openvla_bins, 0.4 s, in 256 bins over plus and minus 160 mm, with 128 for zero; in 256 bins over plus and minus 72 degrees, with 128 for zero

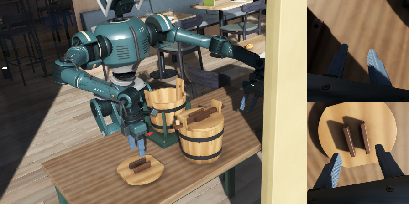R -60 175 1234, 11 91 40, 53 29 -80, 57. L 419 30 1514, -37 93 0, -63 -25 73, 33. Base. Camera 756, -11 -91 -41

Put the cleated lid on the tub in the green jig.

131 154 140 128 128 128 133 128 128 128 128 128 128 77 128 128 128
